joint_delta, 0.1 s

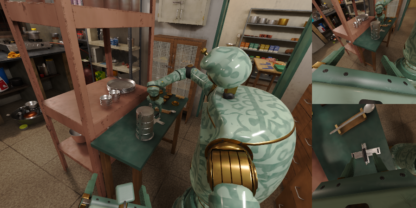R joints 111 59 -113 110 -135 112 122, 450 -364 110, -9 -31 -95, -96 30 -1, 51. L joints -7 54 62 126 -87 106 -90, 337 353 339, 45 -80 -39, -87 -31 -38, 110. Torso joints 265. Base. Camera 212 531 689, 23 -83 -50, -95 -30 6

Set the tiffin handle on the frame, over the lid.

R487502500498495488506500 L500500499500500499501500 B500500500
